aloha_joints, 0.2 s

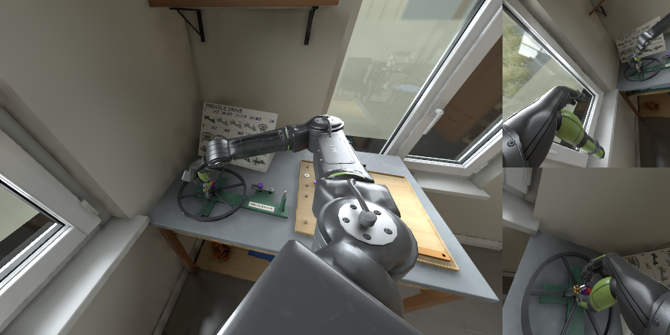R joints 81 63 -93 113 50 -59 58, 506 -264 137, 2 -2 -100, 100 7 2, 31, tips 15 24 124, 24 70 125, 7 70 125, -10 40 66, -22 40 59. L joints 115 84 -30 130 -54 102 -142, 206 271 499, 24 -11 -97, -87 43 -26, 96, tips 15 12 123, 21 -106 124, 4 -106 125, -13 -107 122, -28 -104 102. Torso joints 401. Base. Head -48 42. Camera 77 -62 616, 50 -55 -67, -74 -67 0
[2.012, 1.470, -0.530, 2.267, -0.941, 1.786, -2.484, 1.00, 0.015, 0.012, 0.123, 0.021, -0.106, 0.124, 0.004, -0.106, 0.125, -0.013, -0.107, 0.122, -0.028, -0.104, 0.102, 1.422, 1.106, -1.619, 1.978, 0.866, -1.024, 1.011, 0.32, 0.015, 0.024, 0.124, 0.024, 0.070, 0.125, 0.007, 0.070, 0.125, -0.010, 0.040, 0.066, -0.022, 0.040, 0.059, 0.401, 0.000, 0.000, 0.000, -0.836, 0.734]

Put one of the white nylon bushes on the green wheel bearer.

[2.012, 1.470, -0.530, 2.267, -0.941, 1.786, -2.483, 1.00, 0.015, 0.012, 0.123, 0.021, -0.106, 0.124, 0.004, -0.106, 0.125, -0.013, -0.107, 0.122, -0.028, -0.104, 0.102, 1.462, 1.125, -1.591, 1.999, 0.926, -1.065, 0.974, 0.32, 0.015, 0.024, 0.124, 0.024, 0.070, 0.125, 0.007, 0.070, 0.125, -0.010, 0.040, 0.066, -0.022, 0.039, 0.060, 0.401, 0.000, 0.000, 0.000, -0.836, 0.734]
